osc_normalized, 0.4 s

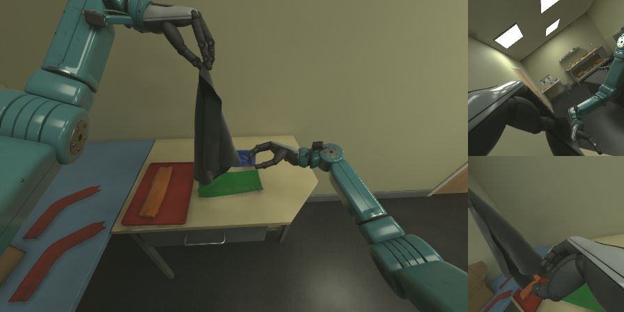R 537 -69 1068, -36 90 -26, 93 37 0, 34, tips 15 23 125, 21 71 125, 4 72 126. L 541 62 1352, -12 -50 -86, -4 86 -50, 0, tips 14 -39 125, 19 -51 126, 4 -49 126. Base. Head 0 41. Camera 128 0 1447, 75 0 -66, 0 -100 0

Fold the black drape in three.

[-0.024, 0.005, 0.008, -0.002, -0.003, 0.070, 0.29, 0.000, 0.000, 0.000, 0.000, 0.000, 0.000, 0.000, 0.000, 0.000, -0.044, -0.010, -0.001, -0.004, -0.023, -0.104, 1.00, 0.000, 0.000, 0.000, 0.000, 0.000, 0.000, 0.000, 0.000, 0.000, 0.000, 0.000, 0.000, 0.000, 0.000]
